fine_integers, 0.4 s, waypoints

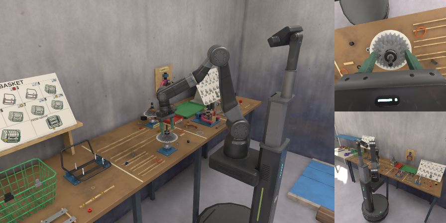R 394 241 150, -15 1 -99, 8 100 0, 71. Base. Camera -481 1251 812, 61 -70 -38, -76 -65 -1
39378,24143,14979,-1260,-29892,-100,7103,0,0,0

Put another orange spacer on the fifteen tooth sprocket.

39118,25203,20201,-1269,-29942,2,7103,2,6,0
